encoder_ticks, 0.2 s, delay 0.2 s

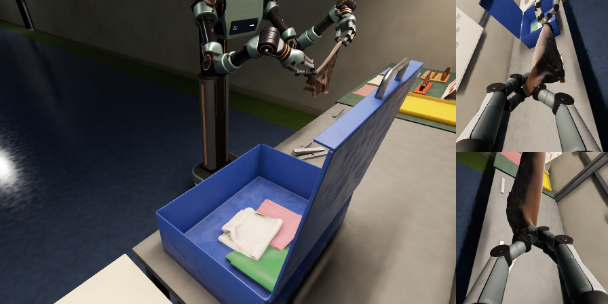R joints 37 25 83 72 -89 -5, 649 -230 1159, 39 73 -55, 82 -1 57, 0, tips 0 1 144, 12 0 146, -12 8 147. L joints 44 -2 92 46 -97 8, 651 55 1239, 39 -73 -56, -82 0 -58, 0, tips 0 -2 143, 12 -7 148, -12 -1 145. Torso joints 824. Base. Camera 1109 -1222 1458, -56 63 -54, 74 67 0
2465,2329,2990,2867,1039,1991,0,0,1,144,12,0,146,-12,8,147,2552,2029,3093,2572,939,2136,0,0,-2,143,12,-7,148,-12,-1,145,824,0,0,2048

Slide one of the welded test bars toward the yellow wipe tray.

2421,2281,2996,2864,1082,2039,0,0,24,128,12,-19,135,-12,-12,136,2562,2005,3103,2550,924,2149,0,0,-27,125,12,20,132,-12,20,132,824,0,0,2048
